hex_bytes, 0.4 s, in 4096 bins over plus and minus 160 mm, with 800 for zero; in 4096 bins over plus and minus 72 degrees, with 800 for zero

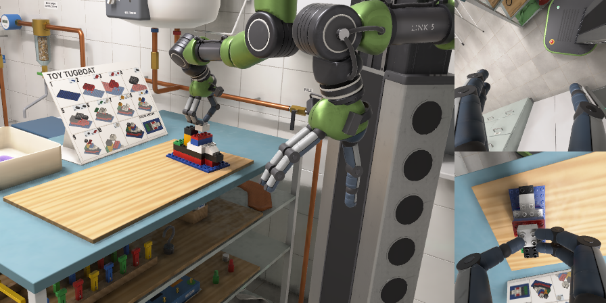R -59 390 1389, 0 100 0, -67 0 -74, 14, tips 0 -17 129, 12 15 131, -12 15 131. L 143 281 663, -27 96 -8, 92 28 27, 126, tips 0 75 145, 12 -74 147, -12 -74 147. Base. Camera 529, 2 32 95, 100 -5 0

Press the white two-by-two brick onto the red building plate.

804805831800801807FFF8007E880C80080E80C80081080D800800800800800800000800800800800800800800800800800800800
